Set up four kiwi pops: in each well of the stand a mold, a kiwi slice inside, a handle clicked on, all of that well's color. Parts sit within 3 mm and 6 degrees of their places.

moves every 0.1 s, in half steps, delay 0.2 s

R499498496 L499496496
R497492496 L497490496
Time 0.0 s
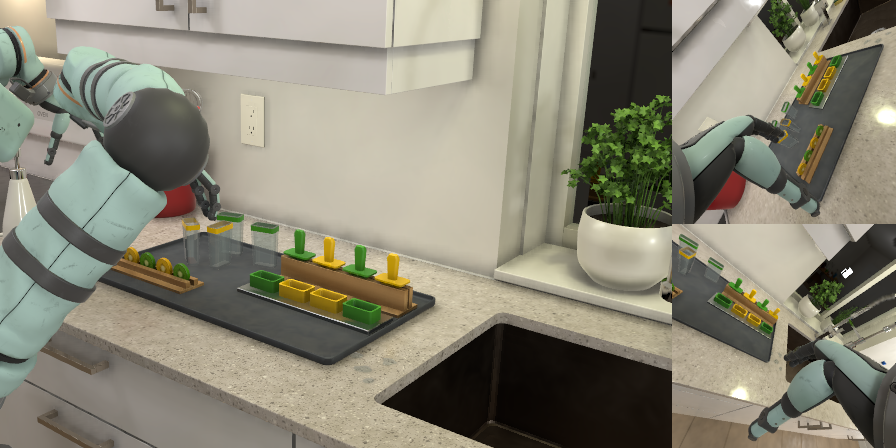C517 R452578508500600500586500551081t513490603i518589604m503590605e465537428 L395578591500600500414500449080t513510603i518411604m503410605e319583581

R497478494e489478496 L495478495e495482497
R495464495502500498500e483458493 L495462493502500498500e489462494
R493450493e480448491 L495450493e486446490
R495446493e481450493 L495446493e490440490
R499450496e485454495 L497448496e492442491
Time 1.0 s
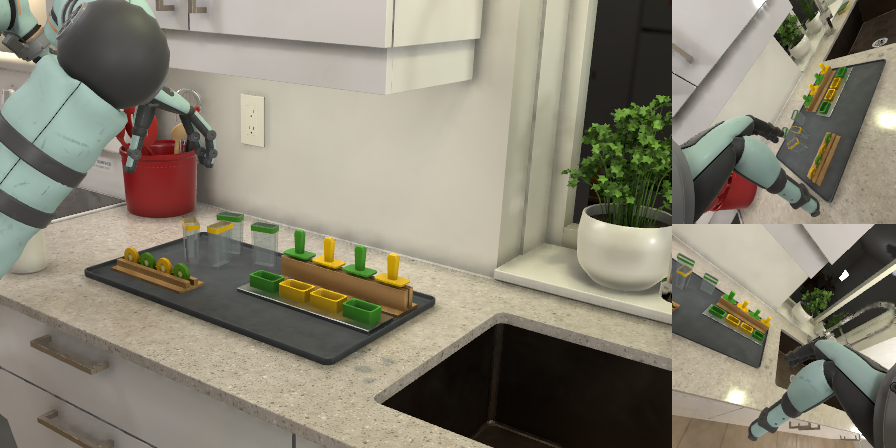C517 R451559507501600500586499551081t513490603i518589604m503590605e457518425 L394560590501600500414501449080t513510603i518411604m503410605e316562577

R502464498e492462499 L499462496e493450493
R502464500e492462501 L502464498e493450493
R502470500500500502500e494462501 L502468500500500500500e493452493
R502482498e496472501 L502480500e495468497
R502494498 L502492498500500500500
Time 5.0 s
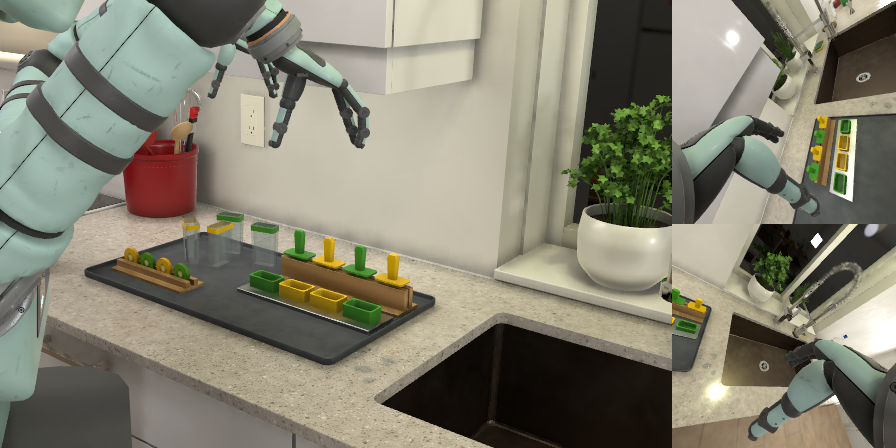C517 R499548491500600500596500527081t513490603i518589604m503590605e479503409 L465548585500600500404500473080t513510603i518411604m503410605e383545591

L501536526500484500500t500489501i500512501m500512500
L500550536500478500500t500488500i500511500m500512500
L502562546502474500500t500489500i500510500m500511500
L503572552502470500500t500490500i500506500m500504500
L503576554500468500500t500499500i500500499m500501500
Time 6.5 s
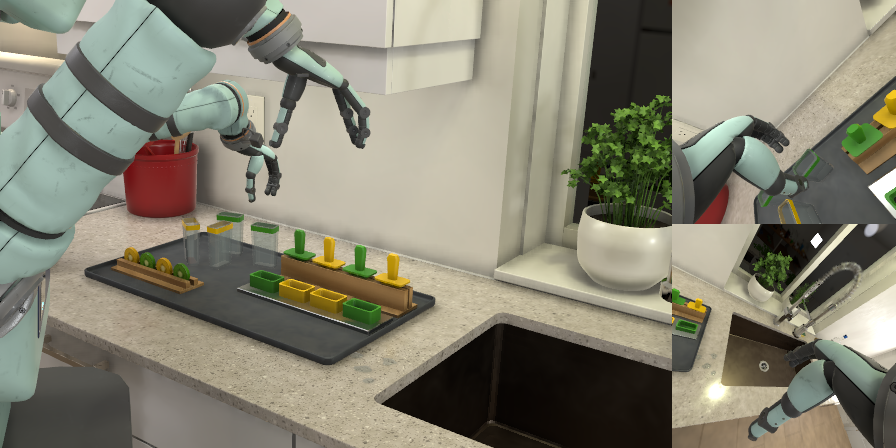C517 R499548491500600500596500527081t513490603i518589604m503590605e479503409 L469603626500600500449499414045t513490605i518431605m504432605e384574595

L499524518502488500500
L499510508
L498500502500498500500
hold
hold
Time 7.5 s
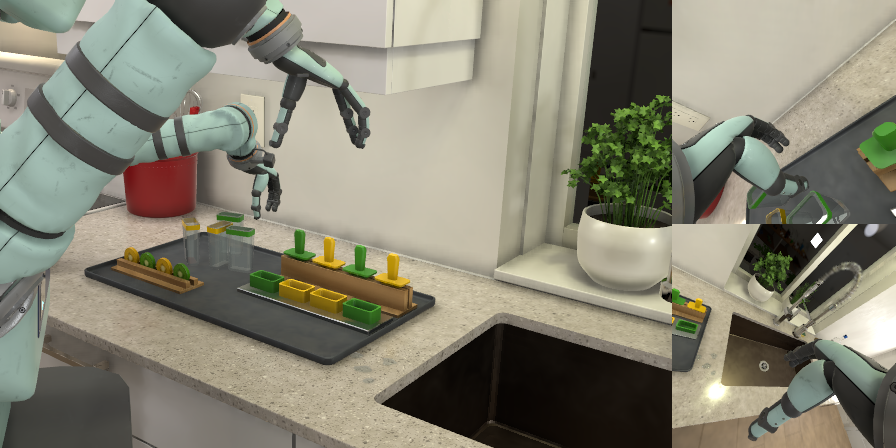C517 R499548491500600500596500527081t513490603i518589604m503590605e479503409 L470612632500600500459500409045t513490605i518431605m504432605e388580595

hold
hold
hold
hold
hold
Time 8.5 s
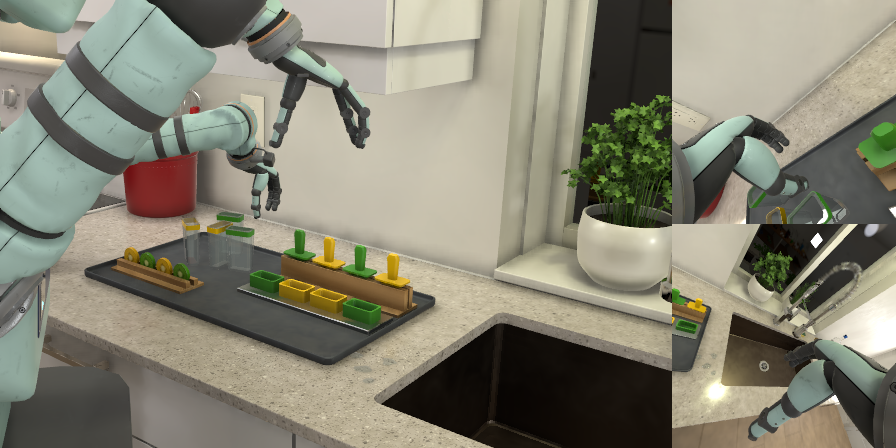C517 R499548491500600500596500527081t513490603i518589604m503590605e479503409 L470611632500600500459500409045t513490605i518431605m504432605e388579595

L479496487500496500500
L471496483502496500500
L466496480502496500500
L466496478500494500500
L468496479
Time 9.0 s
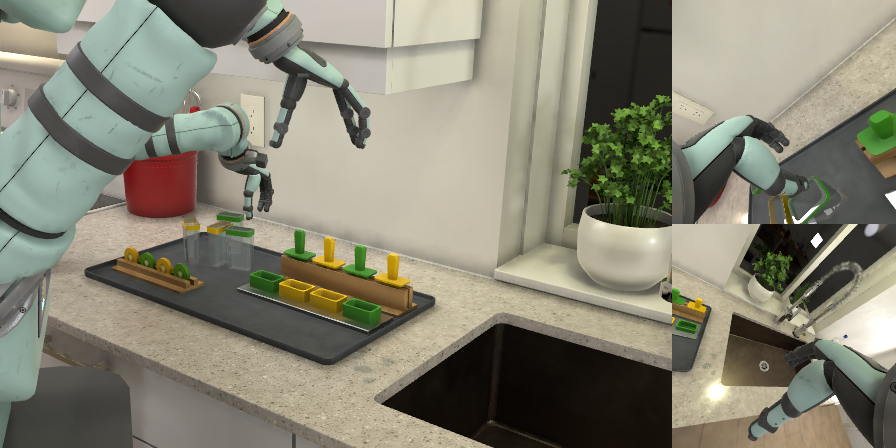C517 R499548491500600500596500527081t513490603i518589604m503590605e479503409 L464611629500600501462501408045t513490605i518431605m504432605e381577594

L475498484500496500500
L484498489
L490496492498498500500
L495496495
hold
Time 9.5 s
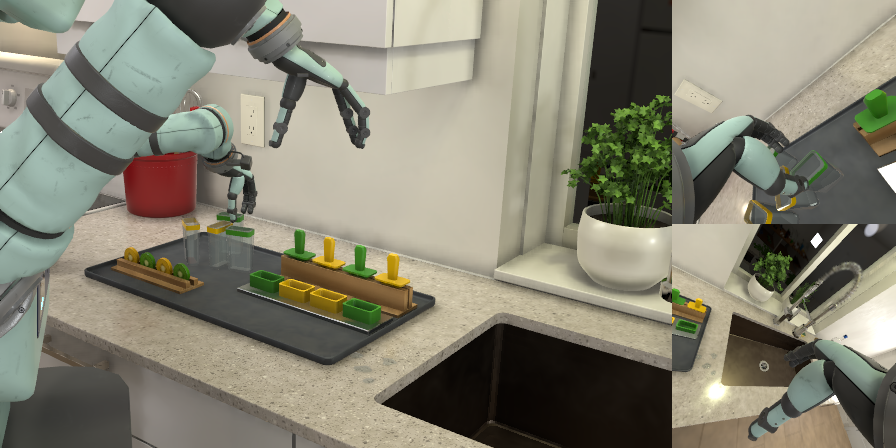C517 R499548491500600500596500527081t513490603i518589604m503590605e479503409 L459611626500600500465501406045t513490605i518431605m504432605e376576593

hold
L497496496
hold
hold
hold
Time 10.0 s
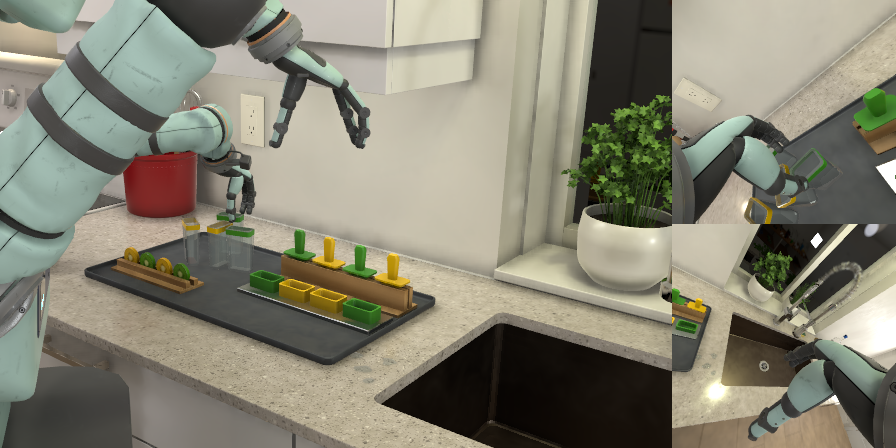C517 R499548491500600500596500527081t513490603i518589604m503590605e479503409 L458611625500600500465500406045t513490605i518431605m504432605e376576593

L499510494t500495500i500505500m500505500
L499524492
L499534494t500495500i500505500m500505500
L497540496t500496500i500505500m500505500
L498536498t500496500i500505500m500505500
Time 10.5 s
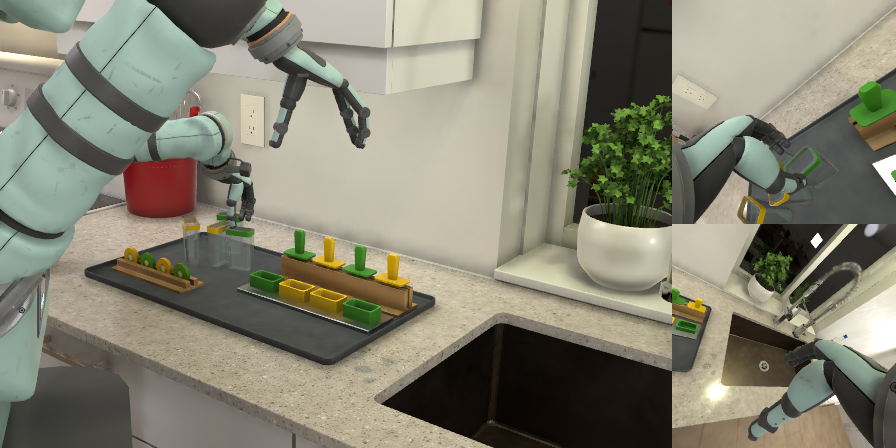C517 R499548491500600500596500527081t513490603i518589604m503590605e479503409 L458617625500600500465500406037t513486605i518436605m504437605e376579593

L500528498t500496500i500504500m500505500
L499516496t500495500i500504500m500505500
L497504496t500495500i500504500m500505500
L497500496t500495500i500504500m500505500
Lt499500500i500504500m500499500
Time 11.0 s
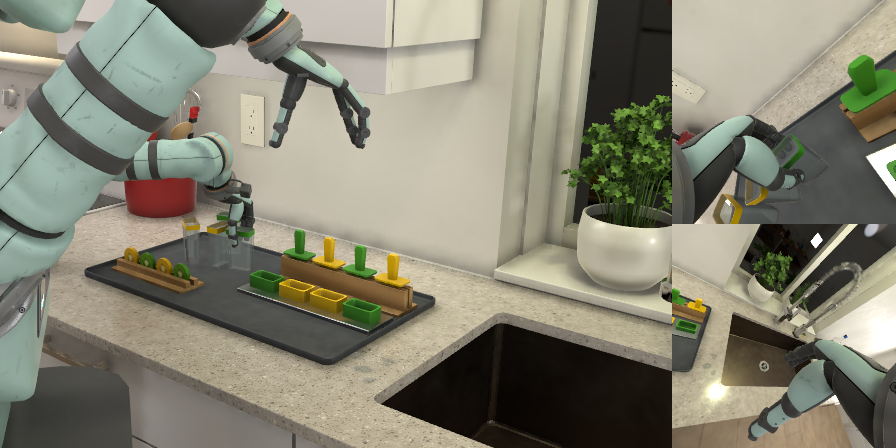C517 R499548491500600500596500527081t513490603i518589604m503590605e479503409 L458624625500600500465500406024t513480605i518443605m504444605e375583592

Lt500498499i500501500m500501500
Lt500493498i500502499m500502499
Lt501488497i500505498m500504498
Lt501486497i500507498m500505498
L500494498t501487497
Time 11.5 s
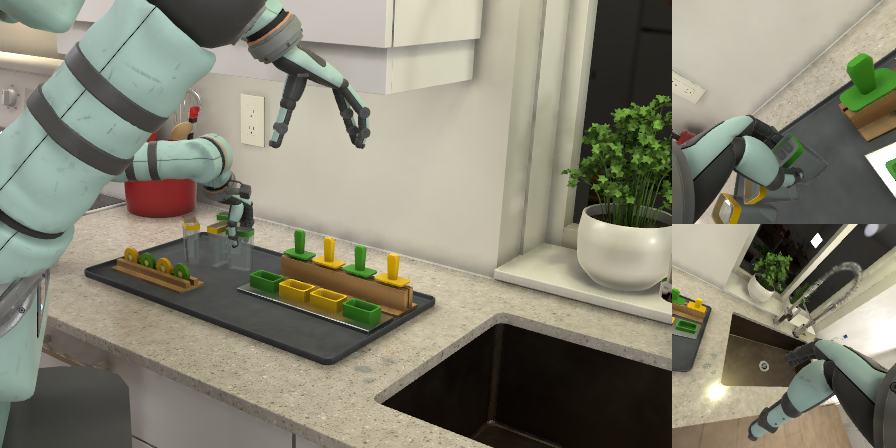C517 R499548491500600500596500527081t513490603i518589604m503590605e479503409 L458624625500600500465500406021t513478604i518444605m503445605e375583592

L500480498
L498464498
L497444496e501478504
L497428496
L499412496
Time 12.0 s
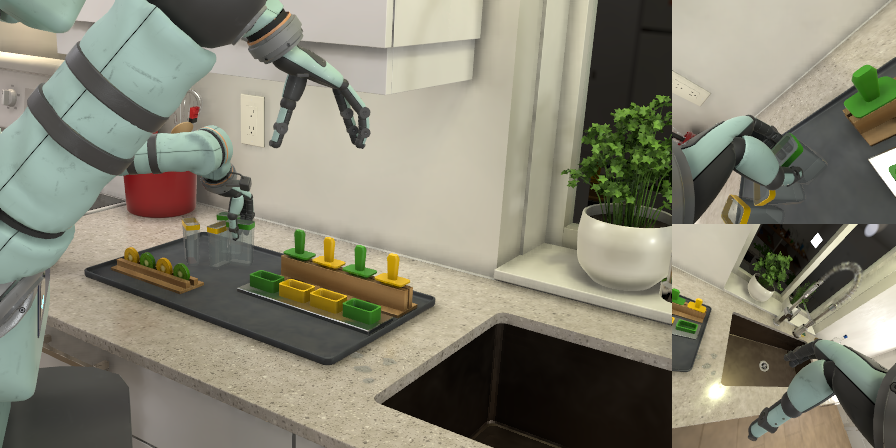C517 R499548491500600500596500527081t513490603i518589604m503590605e479503409 L458617625500600500465500406020t513478604i518444605m503445605e376580593

L503404493
L518414476500502500500
L539434457500506500500
L558462439500508500500e550436505
L567484431500508500500e562468507
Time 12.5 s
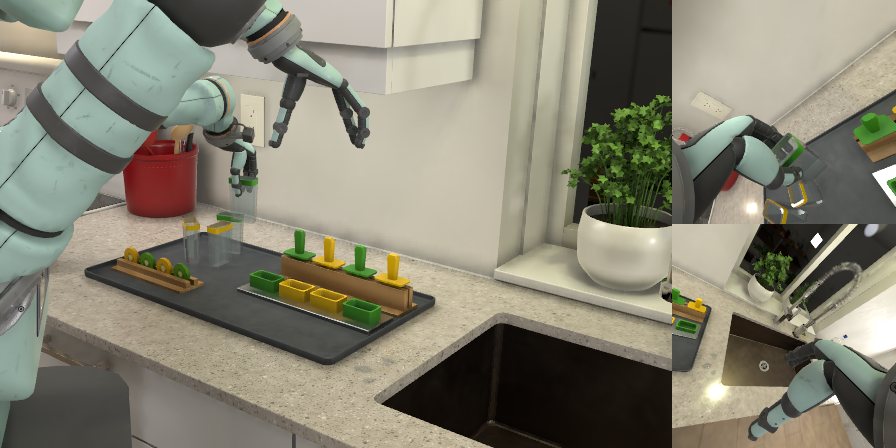C517 R499548491500600500596500527081t513490603i518589604m503590605e479503409 L461597621500600500464500407020t513478604i518444605m503445605e378567594

L569496429500510500500e571520512
L572502426500510498500e583550510
L572504426500510498500
L572508426500512500500
L572506424500512500500
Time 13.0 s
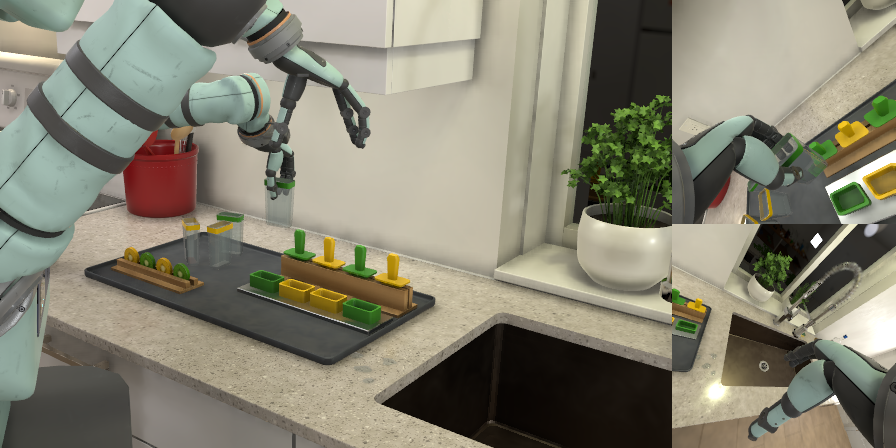C517 R499548491500600500596500527081t513490603i518589604m503590605e479504409 L482596601500600500456500410020t513478604i518444605m503445605e401567596

L570512425500510498500
L568518427500510498500
L566522427500510498500e580540470
L567528429500510498500
L563536434500510498500
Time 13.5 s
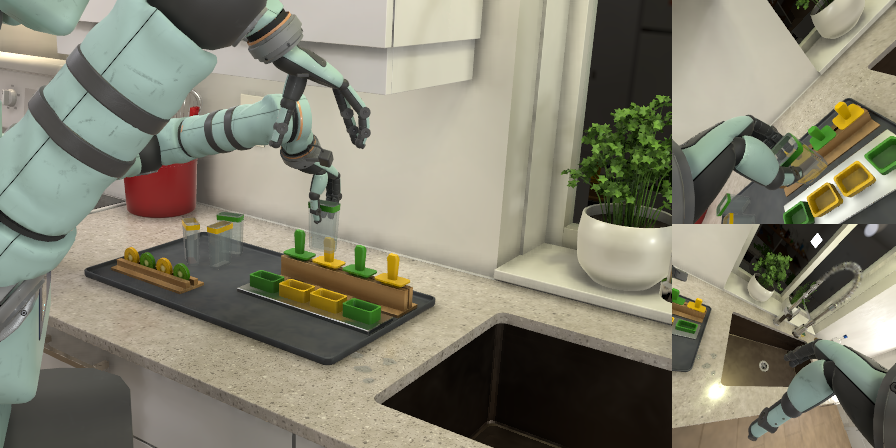C517 R499548491500600500596500527081t513490603i518589604m503590605e479503409 L501600583499600501447500415020t513478604i518444605m503445605e420574593

L551540444500508500500
L537538459
L522534474500504498500
L508526486
L501514494
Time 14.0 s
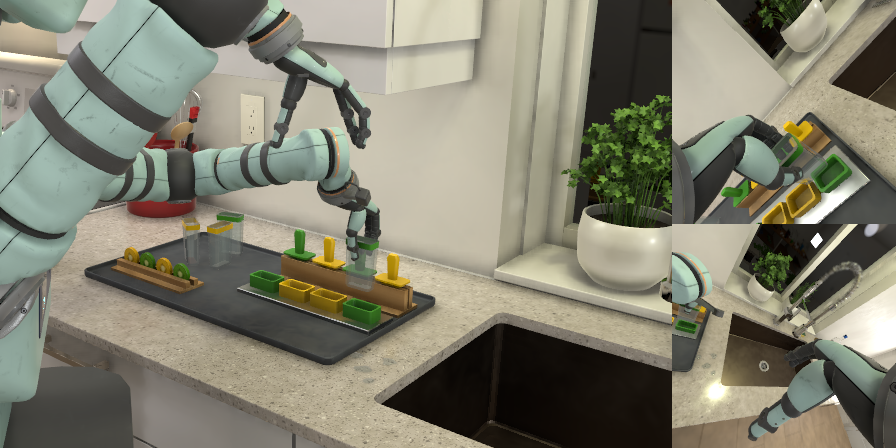C517 R499548491500600500596500527081t513490603i518589604m503590605e479503409 L516611569499600500442500419020t513478604i518444605m503445605e437583584

L498504498
hold
hold
hold
L497500496500504498500
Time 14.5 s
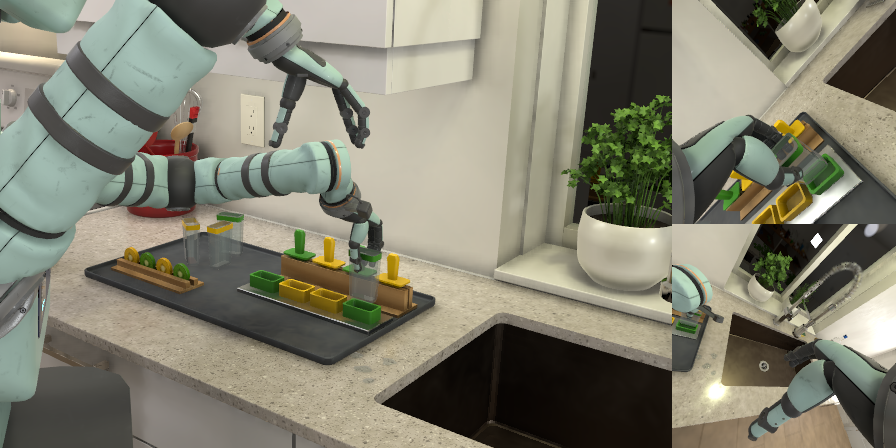C517 R499548491500600500596500527081t513490603i518589604m503590605e479503409 L516614568500600500441500419020t513478604i518444605m503445605e437586582

L495506497499506496500
L495518497
L495526497
L498526498
L500522498
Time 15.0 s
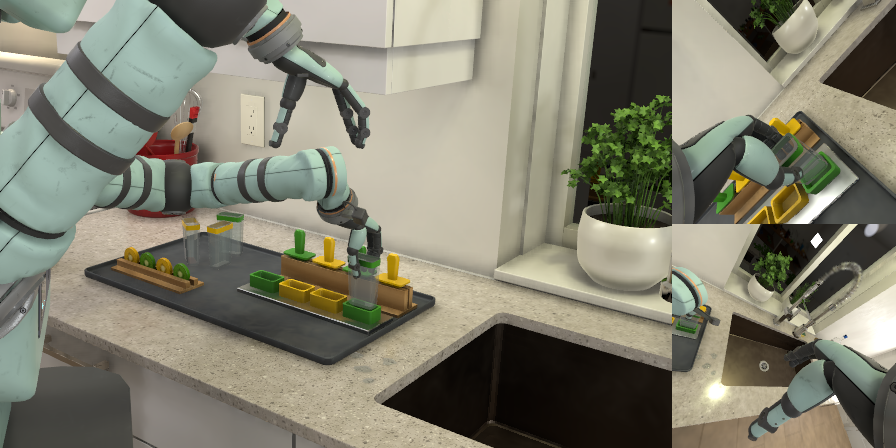C517 R499548491500600500596500527081t513490603i518589604m503590605e479503409 L516618568502600500439501421020t513478604i518444605m503445605e436588583

L499514496
L497508496
hold
hold
R500498498
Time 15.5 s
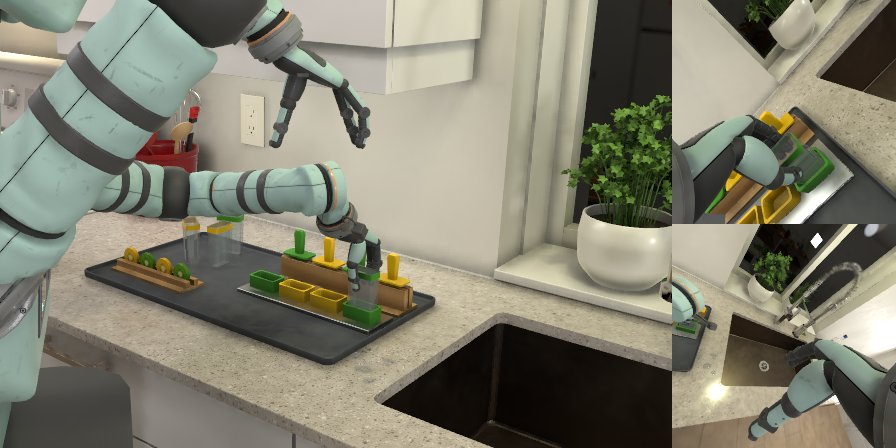C517 R499548491500600500596500527081t513490603i518589604m503590605e479503409 L516622567502600500439501421020t513477604i518444605m503445605e434591582

hold
Lt501491498i499506499m500504499
L498498498t500497500i500502500m500501500
L498496498t500501500i500499500m500499500
L498494498t500501500i500499500m500499500
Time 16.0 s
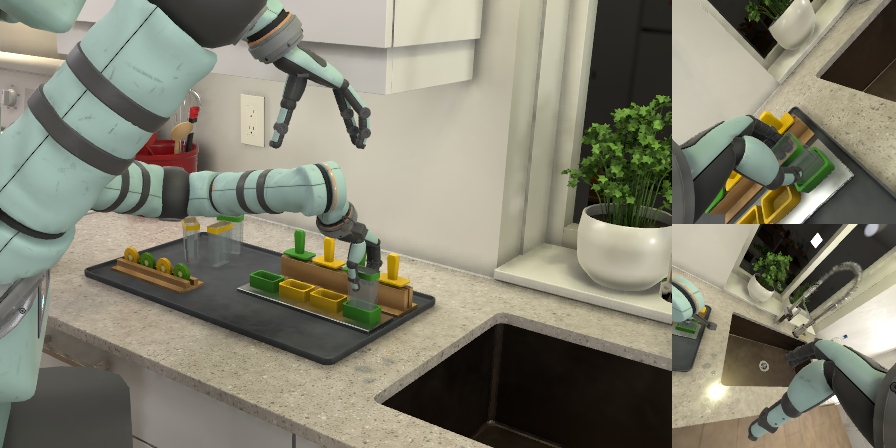C517 R499548491500600500596500527081t513490603i518589604m503590605e479503409 L516622568502600500439501421021t513478605i518444605m503444605e435591582

L497490496t500502500i500498500m500498500
L497476496t500502500i500498500m500497500
L498460498t500505500i500494500m500494500
L498442498t500510500i500490500m500490500
L494430501500504500500m500491500
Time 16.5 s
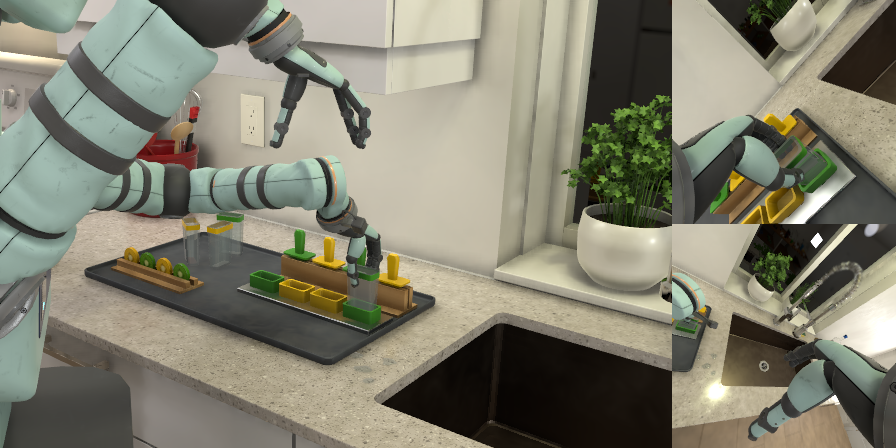C517 R499548491500600500596500527081t513490603i518589604m503590605e479503409 L516618568502600500439501421028t513481605i518440605m503440605e435589583

L473436521500516500500
L450452541500528502500i500498500e437484535
L440470553500536502500
L439482556500538500500
L438488554500536500500
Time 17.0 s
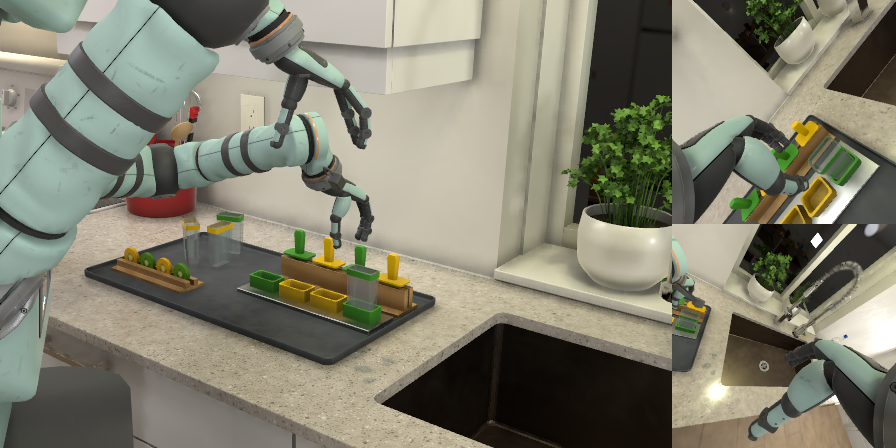C517 R499548491500600500596500527081t513490603i518589604m503590605e479503409 L507604576501600500425501434046t513490605i518432605m503431605e423582590

L438490554500536502500
L440492553502538502500e413492513
L440494551502538500500e418498506
L438496554500536502500e425500501
L439498556500536502500e438504497
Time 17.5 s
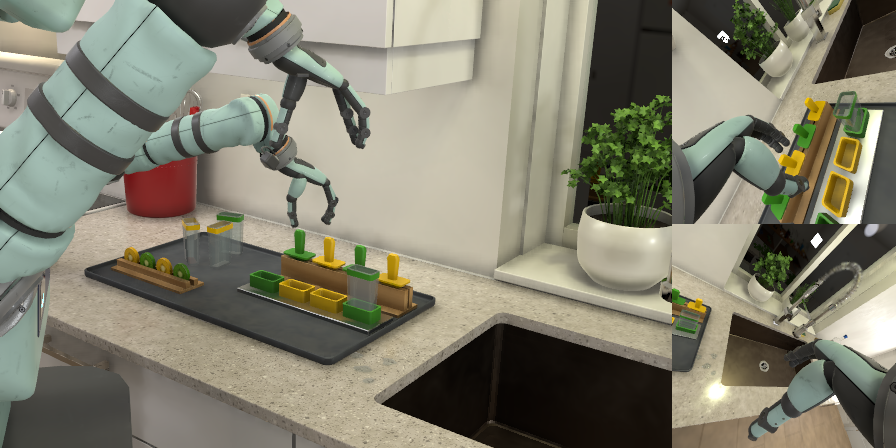C517 R499548491500600500596500527081t513490603i518589604m503590605e479503409 L492603590501600500408501462046t513490605i518432605m503431605e402580595

L438500554502538500500e446514493
L438500554502538502500e458522491
L438502554502538502500
L440504551500538502500
L440506551500536502500
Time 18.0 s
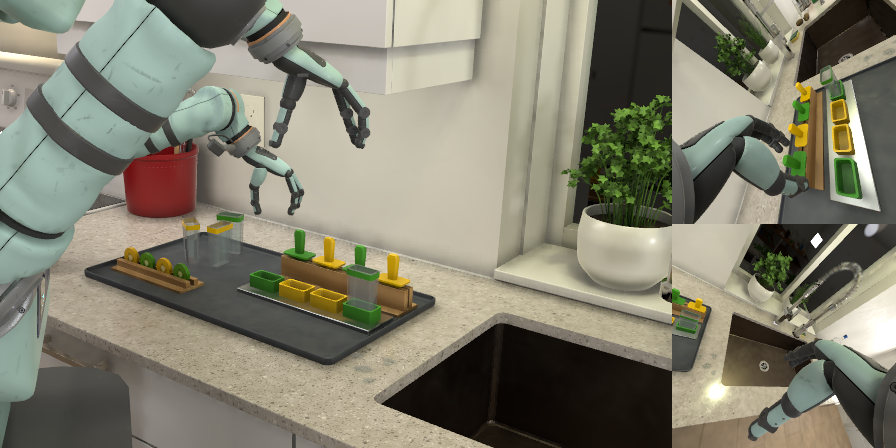C517 R499548491500600500596500527081t513490603i518589604m503590605e479503409 L473603607501600500400501500046t513490605i518432605m503431605e383584593

L438508554502536502500
L438512554503538504500
L440514551503538504500
L449516544502532502500
L458518536500526502500
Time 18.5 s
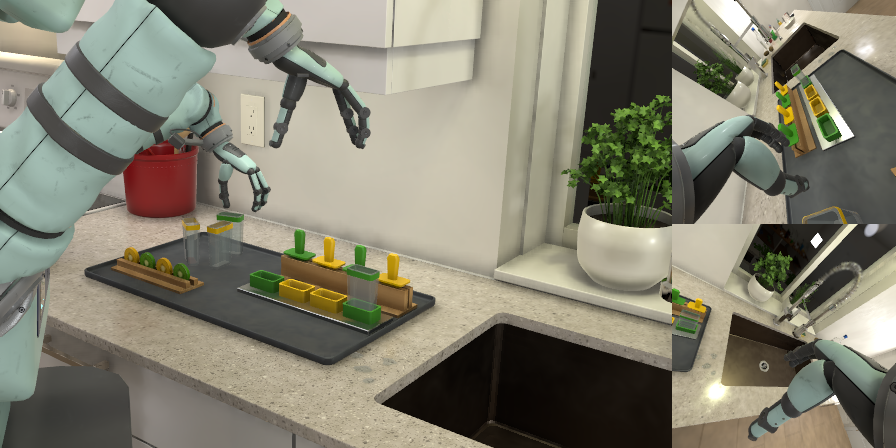C517 R499548491500600500596500527081t513490603i518589604m503590605e479503409 L457606623501600500406501535046t513490605i518432605m503431605e380585593

L468516526501520504500
L478514516503514504500
L489508506502508502500
L494502501
hold
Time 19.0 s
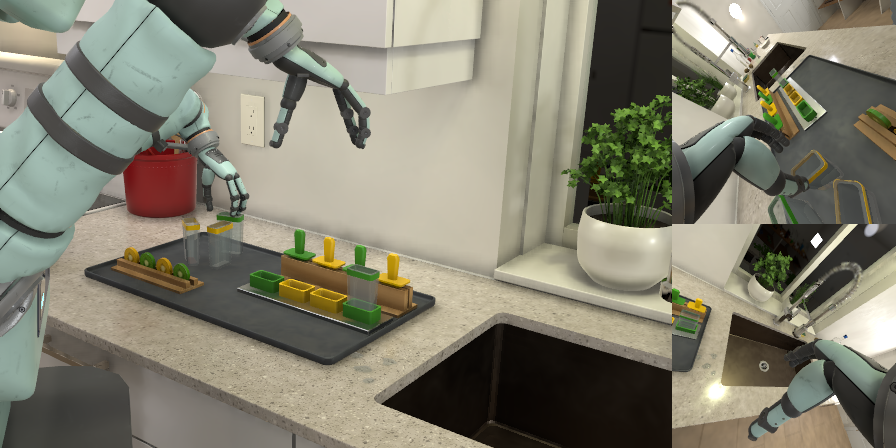C517 R499548491500600500596500527081t513490603i518589604m503590605e479503408 L449611630500600500414500551046t513490605i518432605m503431605e382585593

hold
hold
L495510497t500494500i500505500m500505500
L493524497500502500500
L496534499i500505500m500505500
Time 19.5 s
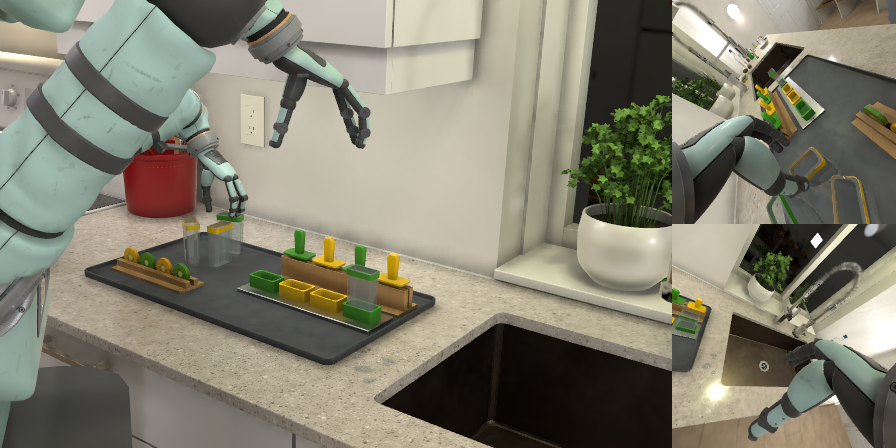C517 R499548491500600500596500527081t513490603i518589604m503590605e479503409 L449612630500600500414500551046t513490605i518432605m503431605e382585593

L498540498t500495500i500505500m500505500
L499536496i500505500m500505500e509530492
L499528496t500495500i500506500m500505500
L499516496t500495500i500506500m500505500
L497506496t499495500i500506500m500505500
